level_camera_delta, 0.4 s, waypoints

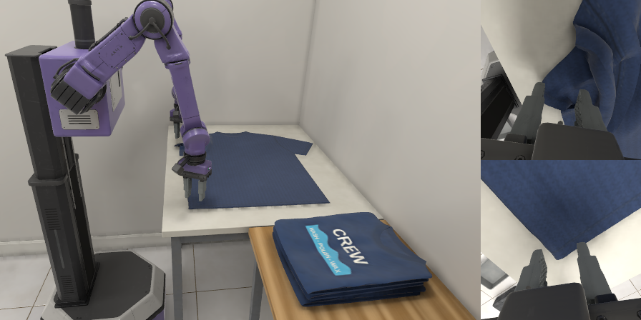R -115 591 947, 0 100 0, 96 0 -30, 38. L -232 591 1440, 0 100 0, 96 0 -30, 38. Base. Camera 638, 2 44 90, 100 -6 0

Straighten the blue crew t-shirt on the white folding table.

R502510498500460500500 L496510498500460500500 B500500500
